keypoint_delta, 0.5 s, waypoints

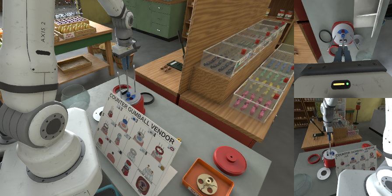R -96 377 714, -1 100 8, -69 5 -72, 8. Base. Camera 722, 1 63 78, 100 -2 0

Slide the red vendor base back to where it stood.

R498501464497496512507498523 B500500500
